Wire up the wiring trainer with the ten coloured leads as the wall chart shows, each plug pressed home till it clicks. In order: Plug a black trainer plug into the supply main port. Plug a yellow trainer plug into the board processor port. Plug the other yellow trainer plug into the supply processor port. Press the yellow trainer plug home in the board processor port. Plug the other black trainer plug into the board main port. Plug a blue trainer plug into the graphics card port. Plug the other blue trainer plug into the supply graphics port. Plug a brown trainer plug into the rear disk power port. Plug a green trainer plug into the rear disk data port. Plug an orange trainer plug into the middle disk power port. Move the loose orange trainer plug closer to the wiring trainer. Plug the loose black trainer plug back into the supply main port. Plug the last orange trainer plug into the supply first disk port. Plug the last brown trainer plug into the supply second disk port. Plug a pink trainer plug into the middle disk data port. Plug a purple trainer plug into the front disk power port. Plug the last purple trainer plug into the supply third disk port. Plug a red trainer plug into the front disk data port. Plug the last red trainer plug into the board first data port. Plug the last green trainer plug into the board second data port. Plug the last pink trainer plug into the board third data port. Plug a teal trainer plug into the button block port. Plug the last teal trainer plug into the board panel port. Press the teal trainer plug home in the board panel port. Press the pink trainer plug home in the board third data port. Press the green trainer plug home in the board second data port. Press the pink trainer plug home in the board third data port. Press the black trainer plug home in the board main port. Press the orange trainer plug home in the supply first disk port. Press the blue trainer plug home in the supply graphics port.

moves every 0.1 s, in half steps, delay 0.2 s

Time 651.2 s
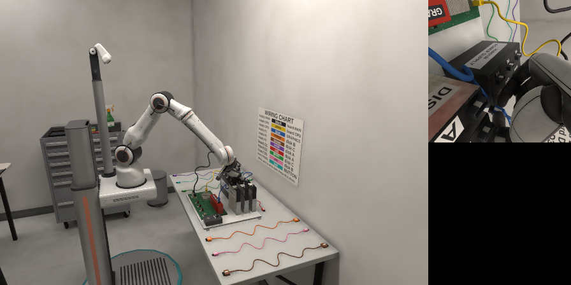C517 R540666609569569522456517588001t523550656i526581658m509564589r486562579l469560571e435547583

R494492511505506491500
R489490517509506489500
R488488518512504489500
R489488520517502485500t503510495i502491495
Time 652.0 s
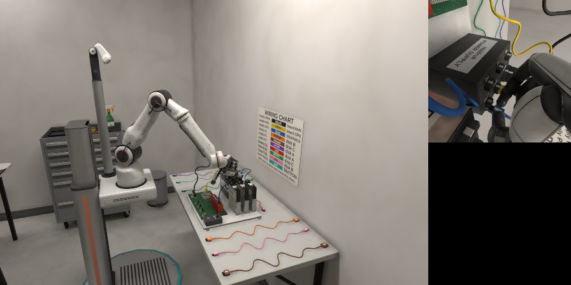C517 R538662615580553527462510592001t523550656i526581657m509564589r486562579l469560571e432545583

R497500510511500483500t502512494i502489494
R498500506507498488500t502511495i501490495m500500499
R499500502503500492500t502509496i501492496
hold
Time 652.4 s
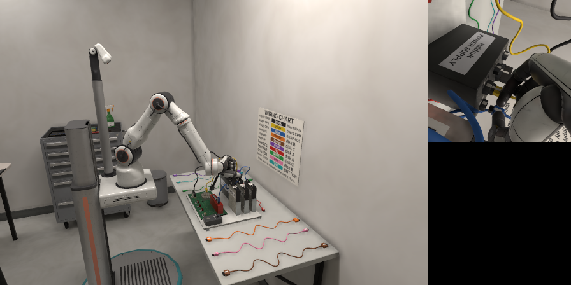C517 R538661618587539531464505593001t523550656i526580657m509564589r486562579l469560571e435548581

R497498500501500498500
Rm500500501
hold
hold
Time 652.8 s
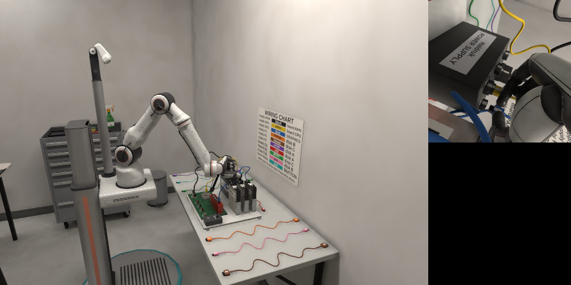C517 R538661618588536532464505593001t523550656i526580657m509564588r486562579l469560571e436548581

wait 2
R497500500501500498500
R497502500502500497500
R497502500504502495500
R498502499505502494500
R497504500
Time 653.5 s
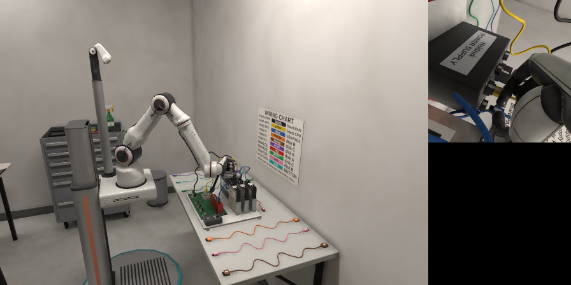C517 R538662618588535532464504593001t523550656i526580657m509564589r486562579l469560571e437549580

R500504500
R499502502
R497504500
R497506500
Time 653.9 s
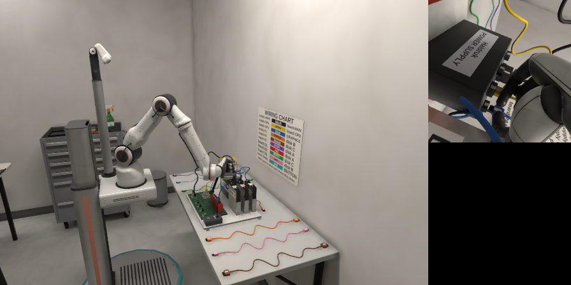C517 R538663618589532532465503594001t523550656i526580657m509564589r486562579l469560571e438550580

R498504499t502510495i501491495
R498504499t502512494i501489494
Rt503514493i502488493
Rt503516492i503486492
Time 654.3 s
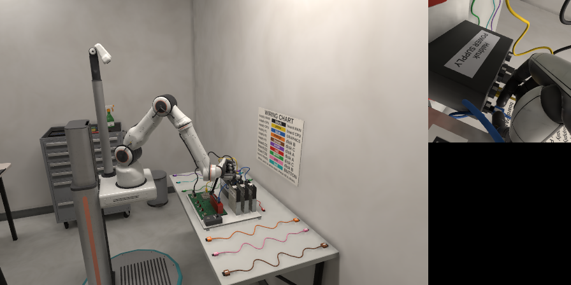C517 R538663618589532532465503594001t523550656i526580657m509564589r486562579l469560571e439551580

Rt503517492i503485492
Rt503519491i503483491
R498504499504504501500
R497508498507508501500t504519490
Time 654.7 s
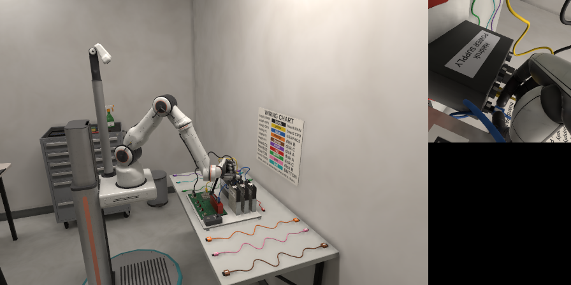C517 R538663618589532532465503594001t523550656i526581657m509564589r486562579l469560571e439551580

R498512499508506503500
R500516497506502505500
R501518498
R501518498502500504500
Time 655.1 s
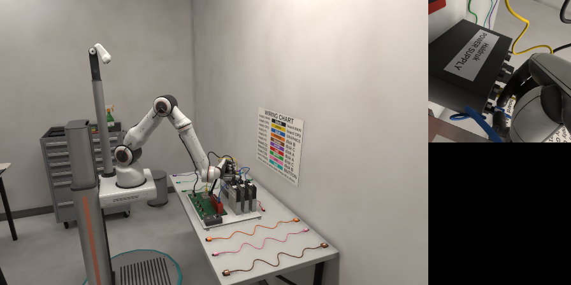C517 R537664618590531530468499595001t522550656i525581658m509564589r486562579l469560571e440552579

R501516498
R501514498
hold
hold
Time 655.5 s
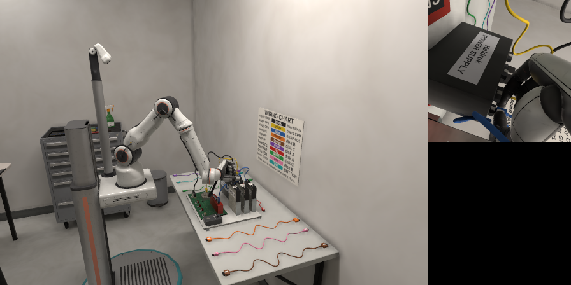C517 R537666618589533532468495595000t521551655i525581658m509564589r486562579l469560571e441553579

R501504498497502498500
R500500500495502496500
hold
R501500498
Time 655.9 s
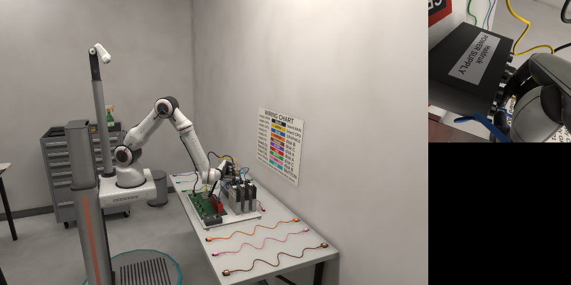C517 R537666618589533531468496595000t521551655i525581658m509564589r486562579l469560571e441553579

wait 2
R500498500t503509496i502491495
R498498499500500500500t499500500i500499500
Rt500499500i500501500
R497498500t500498500i500502500
R496496499497500508500t500497500i499503500
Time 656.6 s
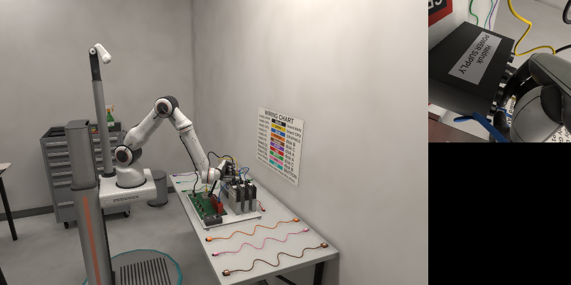C517 R537666618590532530469498595000t521551655i526581658m509564589r486562579l469560571e441553579

R493492499494498513500t501495500i499506500m500499503r500499502l500499502
R488482496495500516500t502496500i499506499m500499508r500497506l500498504
R481478492494500518500i500503498m500499508r500495507l501497508
R476476491494500518500t502499500m500500509r500498508l501498504
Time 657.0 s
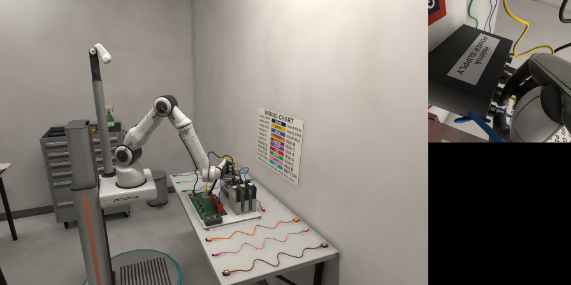C517 R537666618588537530468498595005t521548655i525585659m509564590r486561579l468560572e439551580

R476478491495500516500m499500508r500500506l502497505
R485486496497500510500m500500503r500500506l501498504
Rm500500503r500499504
R499500502499500502500m500500503r500500503l501500503
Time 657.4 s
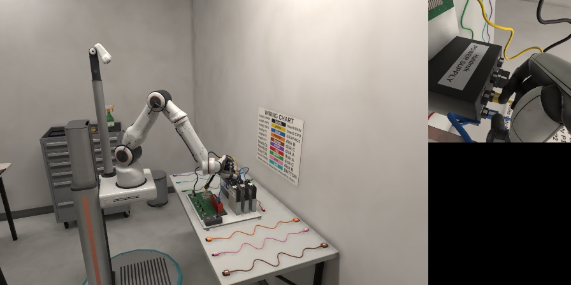C517 R533662616583548528468498595009t523545655i525588657m509562600r486557588l469557578e431545581

Rm500500503r500500502
Rl500501502
R500498500500496500500
R510500500497480500500
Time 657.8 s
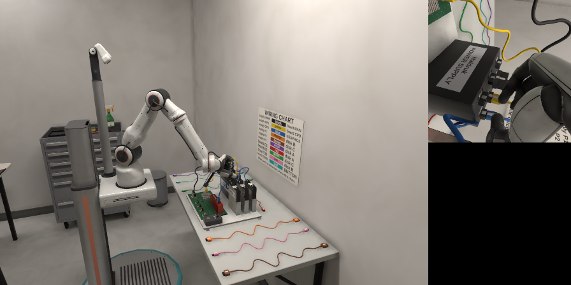C517 R532662616581551528469499595009t524545655i525588657m509562605r486557593l470555583e430544582

R520502501494464501500
R522506502493458502500
R516508502492460504500
R512508504493470502500
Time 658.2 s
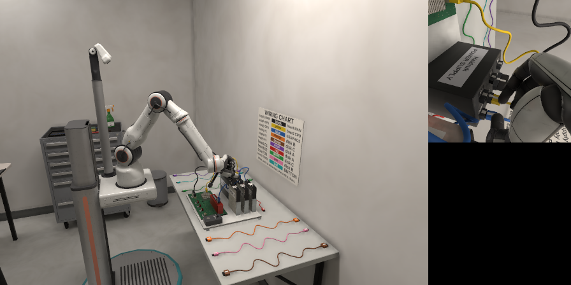C517 R533662617577552537456501590009t524545655i525588657m509562605r486557594l469555585e434547580

R512506504496480502500
R512504504
R509502505500498500500
R506500505
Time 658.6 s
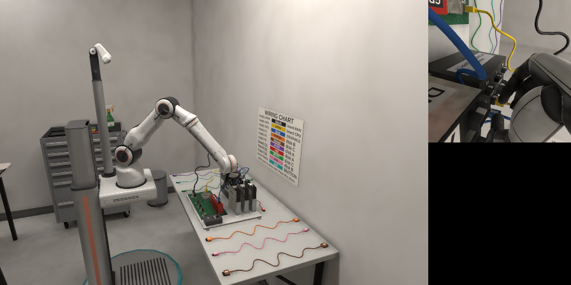C517 R536664618566555551437504578009t524545655i525588657m509562605r486557594l469555585e442554579

R505498504
R502498501
hold
hold
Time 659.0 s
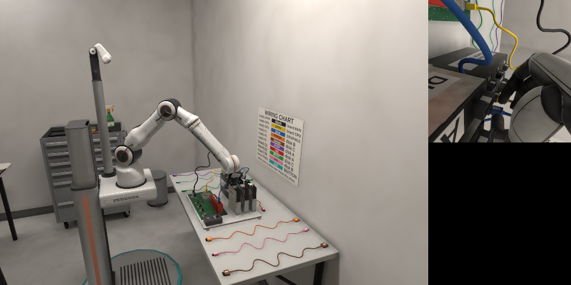C517 R538664619564556552435503576009t524545655i525588657m509562605r486557594l469555585e444556579

Rt500503500i500497500
Rt500505499i500495500
hold
Rt501504500i501495500
Rt501498500i501495500
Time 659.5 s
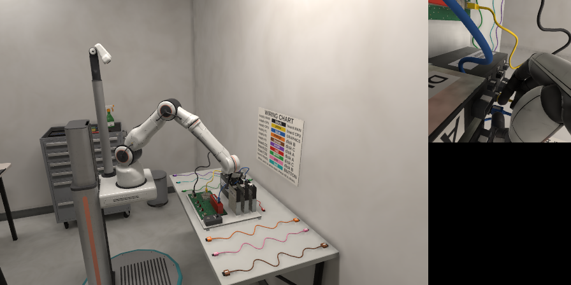C517 R538664619565556552436503576004t524548655i525585657m509562605r486557594l469555585e444556579

Ri501495500
Rt501506496i501494496m500500499r500500498l501500499
Rt501511495i502491494m500499495r500500496l501501496
Ri501492495r500500496
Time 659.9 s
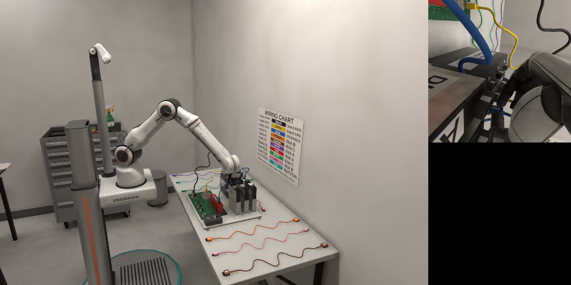C517 R538664619565556552436503576003t525547655i526581657m509562605r486557594l470555585e444556579

Rt501511496m500500495r500500496l501501496
Rt501513495i501490496m500500495r500500496l501501497
Rt502514494i502490495r500500496l501501497
Ri502489495m500500496r500501496l500501497
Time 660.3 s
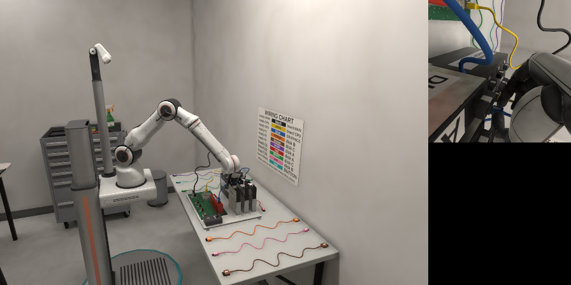C517 R538665619565556552436503576002t524548655i526580656m509562599r486557589l470557580e444556579

Rt502515493i502488494m500500496r500501496l500500497
Rm500500496r500501496l500501497
Rm500501496r499501496l500501497
Rt502516492i502487493m500501497l500501497
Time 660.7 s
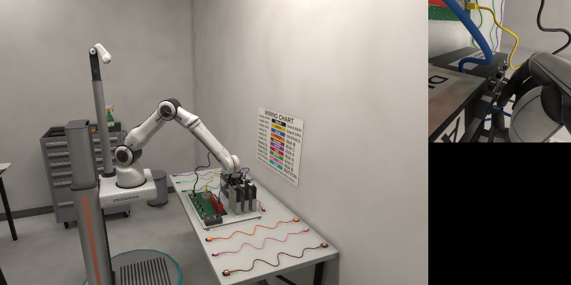C517 R538664619565556552436503576002t524548655i526580656m509562594r486558584l470558576e444556579

R498498499501500498500m500502498r499502498l500501498
R498500496509498495500t502517492m500501498
R497502495517498491500i503486493r500502499
R498506496515498494500t503518491r500502499
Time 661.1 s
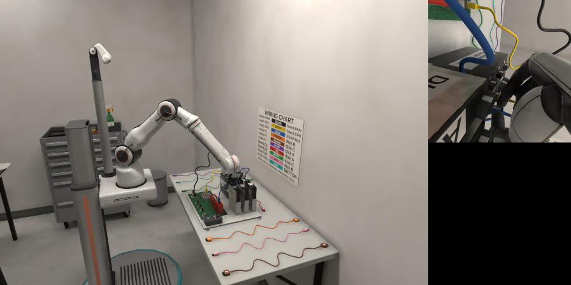C517 R538664619565555553436503576003t524548655i526580656m509563590r486559580l469559573e444556579

R500508497507498501500t503519490i503484491
R500510500502500504500t503520490i503483491
R500510500502500504500t503520489m500500501
R498510499t503521489
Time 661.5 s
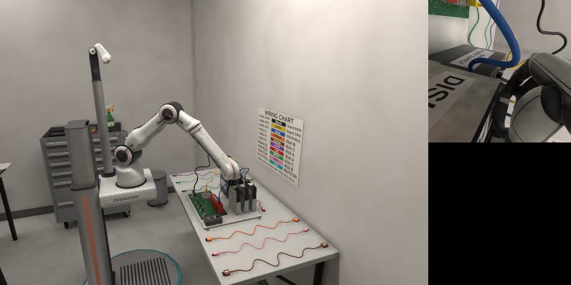C517 R538665618566548558434498576002t524549655i526581656m509564589r486561579l469559572e447560576

R498512499i502482490
Rt503521488i502481489
hold
R499504502497500498500
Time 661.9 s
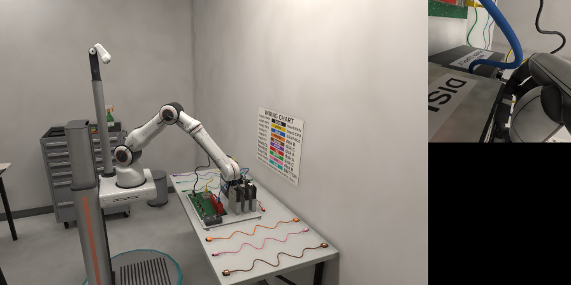C517 R538665618565548559435496576002t523549655i526581657m509564590r486561579l469559572e447560576

R499502502495500496500
hold
hold
Rt505521488m500500499
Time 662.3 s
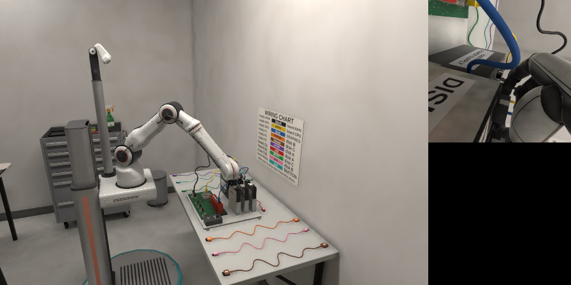C517 R538665619566548558435498576002t523549655i529581657m509564590r486561579l469559572e447560576

R498502499t503512494i500489494
R500500500t500501500i500499500m500500501
R500498500t500499500i500501500m500500501
R500498500500500500500t500498500i500502500
R497498500t500497500i500503500
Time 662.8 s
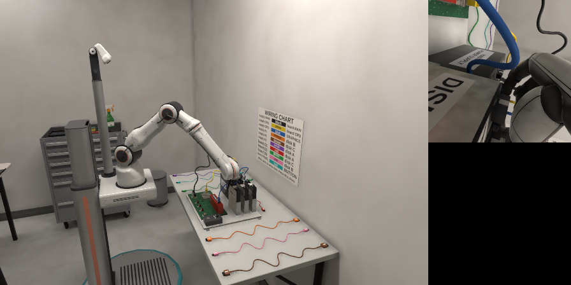C517 R538665619566548558435498576002t523549655i529581657m509564589r486561579l469559572e447559576

R493496499499500502500t500497500i500503500
R487492497499502504500t500497500i499505500m500499505r500499502l500499502
R481488495499506504500i498504500m500498510r500499505l501497507
R475484493498512503500t501499500i497503500m500498510r500498505l500498505
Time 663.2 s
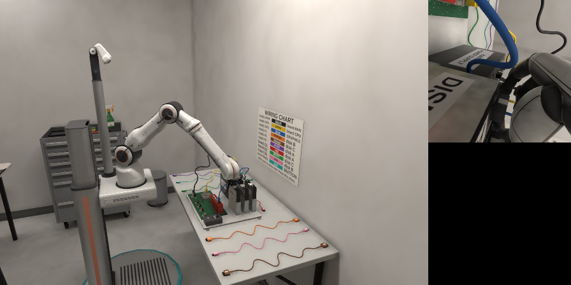C517 R538664619566548558435498576005t523547655i529584657m509564590r486561579l469559572e446559576

R472478493498518503500m499500508r500497509l501497505
R472478493496522505500i498500500m499500506r500499505l501498504
R473480492496524505500r500501505l501498504
R478482493498524503500r500500503
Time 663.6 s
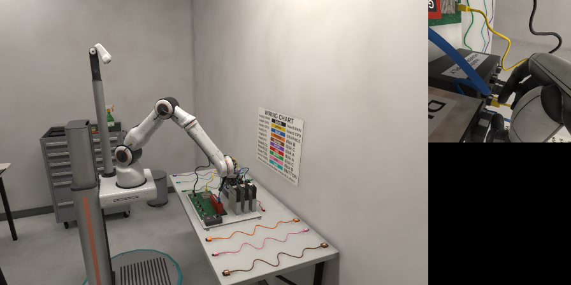C517 R534661617569551551442497581009t524545655i526588657m509561601r486558586l469556578e440553577

R484486495498522503500l501500502
R488492498498518503500m500501501r500499502l501501502
Rr500499502
Rl500501502
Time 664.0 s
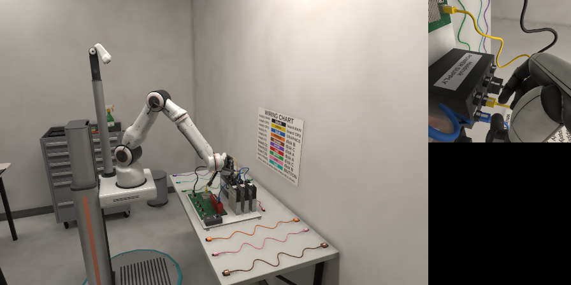C517 R530658615575554539456497590009t524545655i525588657m509561604r486558591l470554582e430544580

R498498499500500500500l500500501
hold
R496492499t500495500i499505500
R491480495500502497500t500492500i499508500
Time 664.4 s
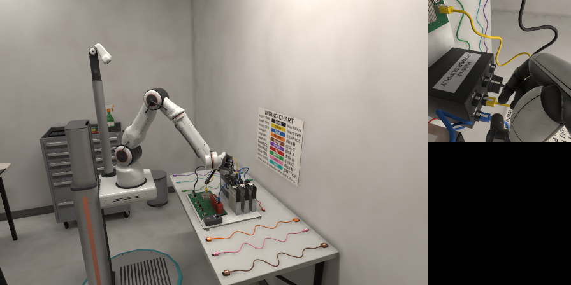C517 R529658614576555533462497592009t524545655i525588657m509562605r486557594l470555585e428543581

R487466484495502493500
R481456469487500490500
R481456459477496487500
R484466459465490483500
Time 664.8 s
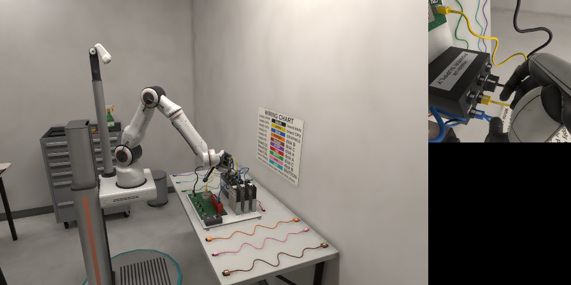C517 R528654613578554532463500593019t524538655i524595657m509562605r486557594l470555585e424541581

R489478463458484482500
R492486468454482484500
R494492472454482484500
R493492477456480485500
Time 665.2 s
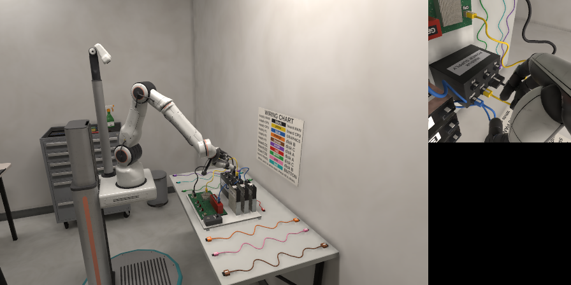C517 R525646603583550525457530585021t524537655i524596657m509562605r486557594l470555585e413535584

R495494478456478485500
R495496478456478485500
R495496478457478486500
R495496478457478486500
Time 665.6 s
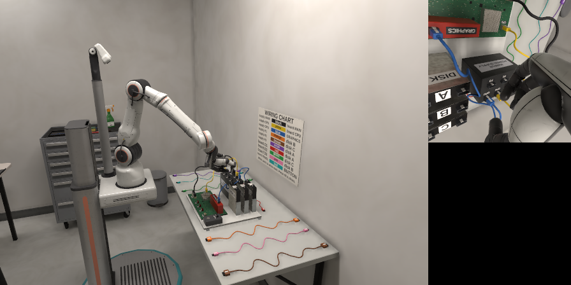C517 R524645597586547522451561562021t524537655i524596657m509562605r486557594l470555585e405532587

R495498478457478486500
R495498478457476486500
R495498478459476488500
R495498478459476488500
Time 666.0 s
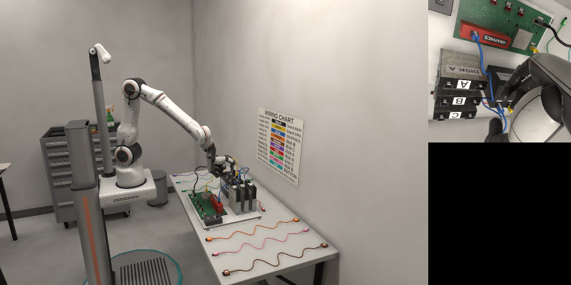C517 R523644592587544523451582530021t524537655i524596657m509562605r486557594l470555585e400531589

R493500479457474486500
R496500479457474486500
R495502478459474488500
R495502478462474487500
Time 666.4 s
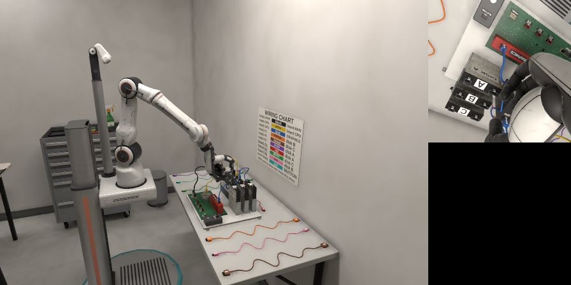C517 R522644588587542527458591494021t524537655i524596657m509562605r486557594l470555585e395530591

R493502477462474487500
R494502475460472489500
R494502475460472489500
R494502475460472489500
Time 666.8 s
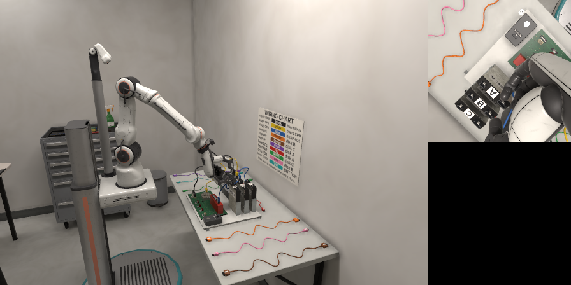C517 R521644583584542533472587460021t524537655i524596657m509562605r486557594l470555585e392529592

R494502475462472487500
R494504472462470487500
R494504472463470489500
R494504469465468490500
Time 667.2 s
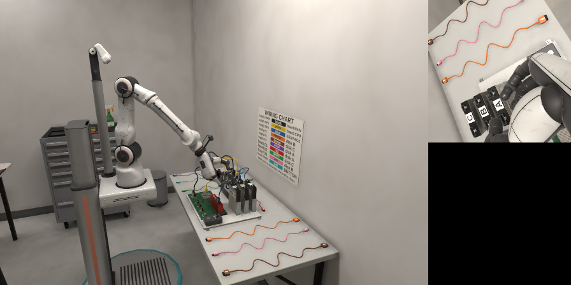C517 R520645579580545539493573432021t524537655i524596657m509562605r486557594l470555585e390529592

R492504468466470491500
R492502468467470489500
R492502468467470489500
R494502469470468489500
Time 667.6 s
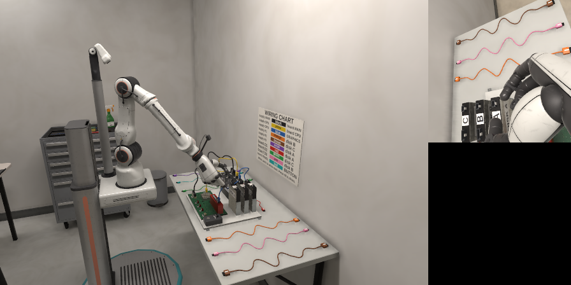C517 R519646574573550546517552416021t524537655i524596657m509562605r486557594l470555585e390529591

R495502471472468490500
R494504472472468490500
R494504472470466489500
R494504475473466489500
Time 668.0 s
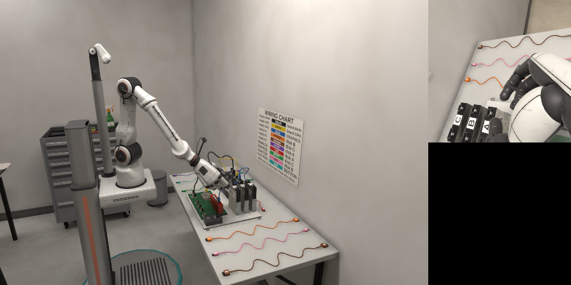C517 R518647569566555551539533414021t524537655i524596657m509562605r486557594l470555585e393530589

R494504475476464489500
R494504475477464490500
R495504478479464491500
R495504481482466491500
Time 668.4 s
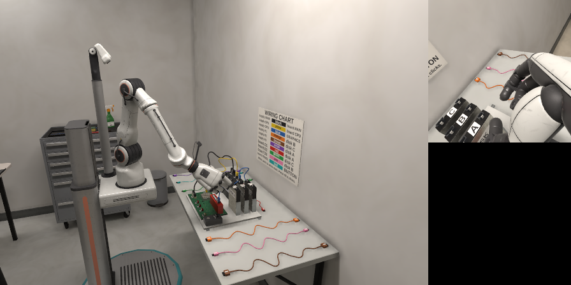C517 R516649563555562556566509425021t524537655i524596657m509562605r486557594l470555585e398531584

R495504483485472490500
R496504486488476493500
R496502492491480495500
R498500493494488495500
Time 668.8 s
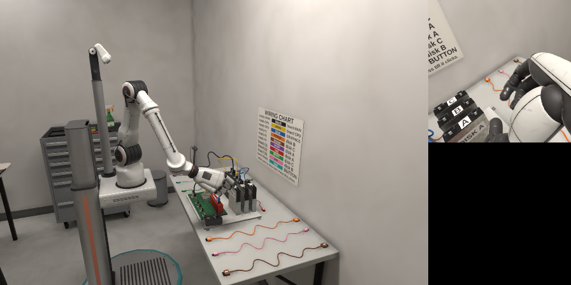C517 R515650559545567559582495443021t524537655i524596657m509562605r486557594l470555585e404533577

R498500496497492498500
hold
R500498500500500500500
hold
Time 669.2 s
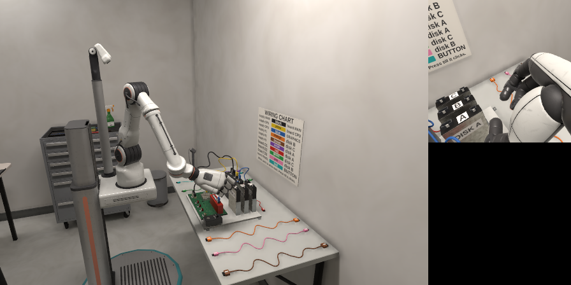C517 R514651558541568560587491451021t524537655i524596657m509562605r486557594l470555585e406535574

hold
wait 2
R500500503
hold
hold
